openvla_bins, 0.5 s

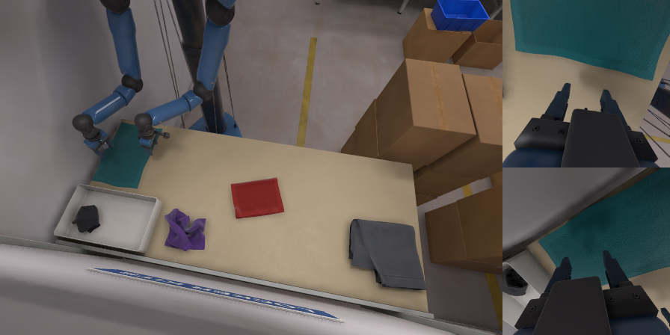R -743 -88 1216, -11 45 88, 48 -75 44, 61. L -515 -104 1237, -20 43 88, 17 -87 46, 58. Base. Camera 1186, 0 -42 -91

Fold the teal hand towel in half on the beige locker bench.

115 106 156 145 101 85 165 84 134 137 139 123 132 158 128 128 128
